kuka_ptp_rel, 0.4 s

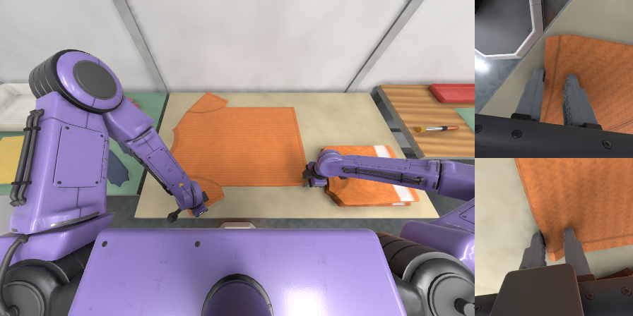R joints 109 71 31 124 -96 -60 -16, 356 -314 814, 4 0 -100, 100 0 4, 26. L joints 116 5 22 139 -122 -37 92, 247 155 814, 3 2 -100, 85 52 4, 27. Torso joints 805. Base. Head 0 62. Camera 113 0 1501, 47 0 -88, 0 -100 0

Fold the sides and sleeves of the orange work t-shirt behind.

R: PTP_REL {A1 -0.17, A2 -1.15, A3 0.40, A4 -1.05, A5 1.27, A6 0.38, A7 -0.64}
R: GRIP(18.1)
L: PTP_REL {A1 0.02, A2 0.31, A3 -0.42, A4 -0.37, A5 -0.33, A6 0.10, A7 -0.36}
L: GRIP(17.8)
